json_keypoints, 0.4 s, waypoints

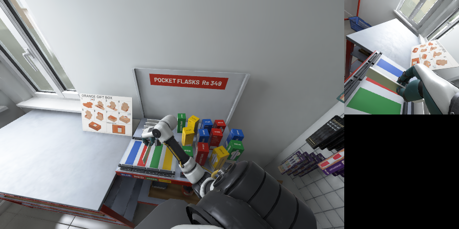R 455 -216 97, 6 3 -100, 81 58 7, 1, tips 15 39 124, 24 54 126, 7 55 125, -10 43 57, -22 41 52. Base. Head -40 40. Camera 58 -59 674, 58 -49 -65, -64 -77 0
{"arm": {"points": [447.4, -220.5, 216.5, 446.6, -222.5, 96.0, 463.6, -210.2, 97.6], "thumb": [14.9, 38.6, 124.0], "index": [24.2, 54.0, 125.7], "middle": [6.7, 55.3, 124.9], "ring": [-10.1, 43.1, 56.5], "little": [-21.5, 41.3, 51.8]}, "base": [0.0, 0.0, 0.000], "head": [-0.697, 0.701]}

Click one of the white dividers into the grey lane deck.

{"arm": {"points": [437.5, -213.2, 196.7, 436.3, -214.1, 76.3, 451.1, -200.7, 77.7], "thumb": [16.6, 46.7, 121.3], "index": [23.1, 49.4, 124.1], "middle": [6.3, 51.8, 123.3], "ring": [-10.2, 43.4, 56.3], "little": [-21.1, 41.3, 51.8]}, "head": [-0.695, 0.701]}
